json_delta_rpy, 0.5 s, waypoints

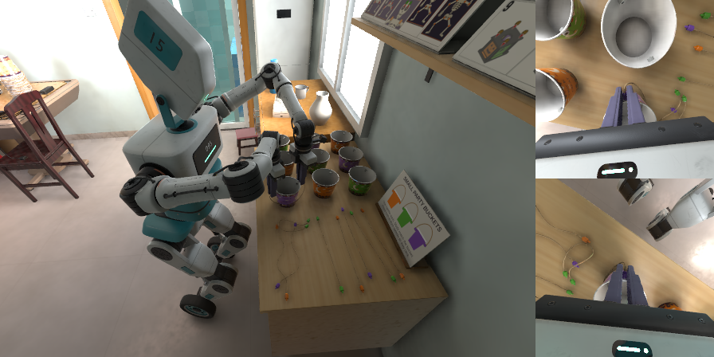R 350 67 88, 0 -1 -100, -65 76 0, 10. L 460 160 89, 0 0 -100, 64 -77 0, 10. Base. Camera 507 -621 799, -18 72 -67, 98 21 -4

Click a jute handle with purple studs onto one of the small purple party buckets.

{"right": {"position": {"x": -0.3, "y": 0.8, "z": 0.5}, "rotation": {"roll": 0.2, "pitch": -0.1, "yaw": 0.0}, "grip": 0.19}, "left": {"position": {"x": 0.1, "y": 0.1, "z": 0.4}, "rotation": {"roll": -0.1, "pitch": 0.1, "yaw": 0.0}, "grip": 0.19}}
